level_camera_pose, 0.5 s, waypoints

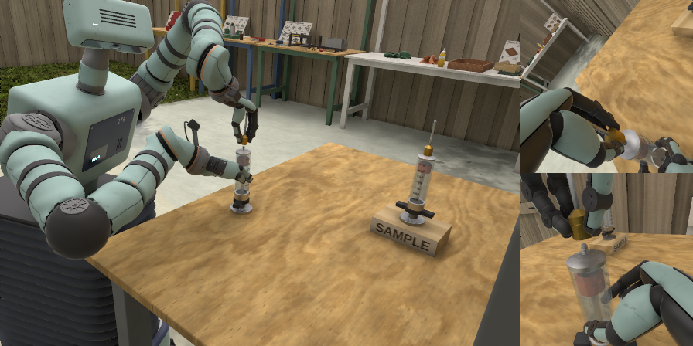R -23 390 874, 40 62 68, 86 0 -51, 17, tips 13 19 104, 12 59 105, 6 38 52. L -22 291 876, 0 100 0, -68 0 -74, 9, tips 12 -28 104, 20 -50 105, 5 -49 105. Base. Camera 480, 2 39 92, 100 -5 0
R494598468540562568586500449017t500500500i500500500m500500500 L495573469500600500432500426009t500500500i500500500m500500500 B500500500

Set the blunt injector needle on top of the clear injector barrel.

R494598468540562568586500449002t501532487i506469487 L494573469502600500432502426000t502481493i498511496m499508496 B500499500
